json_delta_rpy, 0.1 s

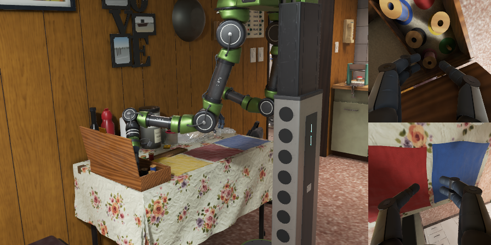R 467 -209 118, -2 -31 -95, -7 -95 31, 39, tips 0 -29 145, 12 27 147, -12 27 147. L 432 482 76, 0 0 -100, -77 64 0, 37, tips 0 28 146, 12 -26 147, -12 -26 147. Base. Camera -782 1545 647, 64 -74 -22, -76 -65 -3

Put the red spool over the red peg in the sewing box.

{"left": {"position": {"x": 0.6, "y": -1.4, "z": 12.4}, "rotation": {"roll": 0.1, "pitch": 0.1, "yaw": -2.3}, "grip": 0.35}}
